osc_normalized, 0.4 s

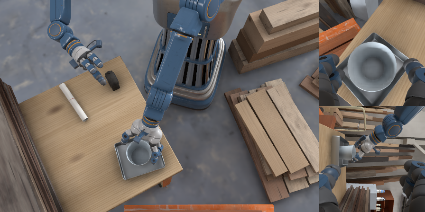R 560 -232 1034, 51 86 0, 0 -1 100, 100, tips 0 -62 116, 16 60 117, -15 60 117. L 755 -21 953, 66 -12 -74, -19 -98 -1, 100, tips 0 63 116, 16 -61 118, -15 -59 118. Camera 925 107 2056, -29 -9 -95, -29 96 -1

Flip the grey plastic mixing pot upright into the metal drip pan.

[-0.001, -0.002, 0.002, 0.000, 0.000, 0.000, -0.75, 0.000, 0.000, 0.000, 0.000, 0.000, 0.000, 0.000, 0.000, 0.000, -0.093, 0.015, 0.373, 0.000, 0.000, 0.000, -1.00, 0.000, 0.000, 0.000, -0.003, -0.007, 0.002, 0.000, -0.023, 0.002]
